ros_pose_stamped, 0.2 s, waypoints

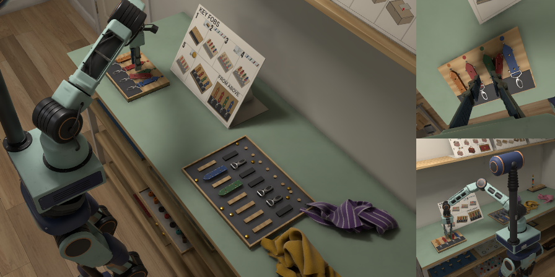R 477 420 922, 2 10 -99, -18 -98 -10, 31. Base. Camera -196 -1124 2211, 38 58 -72, 83 -55 0
pose: {position: {x: 0.4771, y: 0.4201, z: 0.9224}, orientation: {x: -0.994, y: 0.091, z: -0.003, w: 0.052}}
gripper: {position: 0.0307}
base: {forward: 0.0000, left: 0.0000, turn_left: 0.000}

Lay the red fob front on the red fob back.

pose: {position: {x: 0.4711, y: 0.3900, z: 0.9236}, orientation: {x: -0.977, y: 0.187, z: 0.003, w: 0.105}}
